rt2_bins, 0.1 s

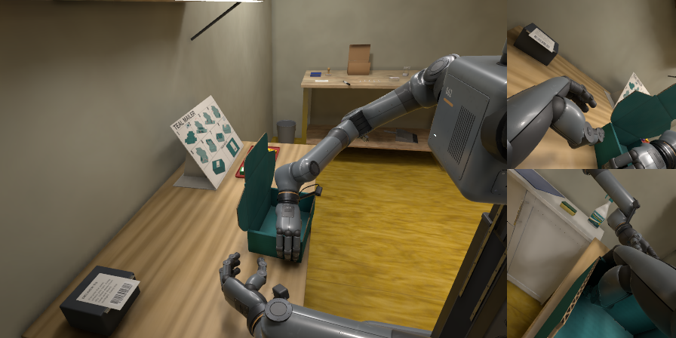R 467 99 906, -2 26 -97, -7 96 26, 3, tips 18 39 122, 25 60 124, 6 57 123, -13 56 120. L 557 227 991, 0 -99 -13, -100 -1 7, 41, tips 17 -20 123, 26 -76 124, 6 -78 124, -15 -78 121. Base. Camera 417 685 1506, 22 -85 -49, -97 -22 -4

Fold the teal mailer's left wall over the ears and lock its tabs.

0 136 126 128 128 127 130 255 128 128 128 128 128 128 128 128 128 128 128 128 136 125 128 128 128 128 152 128 128 128 128 128 128 128 128 128 128 128 128 128 128 128
